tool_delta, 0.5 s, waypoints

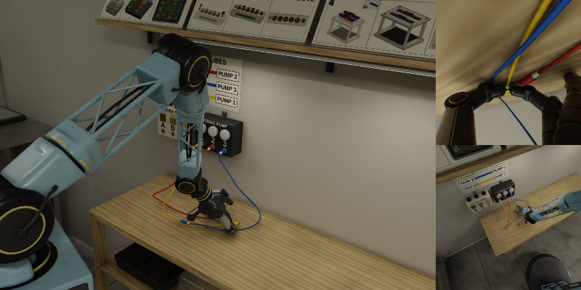R 87 801 1238, 56 78 27, -27 -13 95, 6, tips 0 -17 160, 30 113 166, 0 12 161, -30 102 173. Base. Camera 1632, 2 37 93, 100 -5 0

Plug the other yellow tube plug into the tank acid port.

R475487478501500499494t500517489i500487508m500474483r500493502 B500500500
